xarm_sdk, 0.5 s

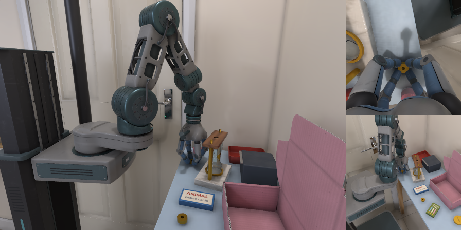R 404 116 20, 0 0 -100, -35 94 0, 21, tips 0 -20 157, 20 0 157, 0 20 157, -20 0 157. Base. Camera 388 -638 406, -8 96 -26, 100 8 0
arm.set_servo_cartesian([404.0, 115.8, 19.6, -180.0, 0.1, -159.5])
arm.set_gripper_position(113)
arm.move_thumb(0.0, -19.9, 156.7)
arm.move_index(20.3, 0.0, 156.6)
arm.move_middle(0.0, 20.5, 157.1)
arm.move_ring(-20.0, 0.0, 157.3)
base.move(0.0, 0.0, 0.0)

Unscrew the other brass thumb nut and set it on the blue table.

arm.set_servo_cartesian([403.9, 115.7, 19.5, -180.0, 0.1, -161.5])
arm.set_gripper_position(141)
arm.move_thumb(0.0, -23.5, 157.0)
arm.move_index(23.8, 0.0, 156.9)
arm.move_middle(0.0, 23.9, 157.3)
arm.move_ring(-23.4, 0.0, 157.6)
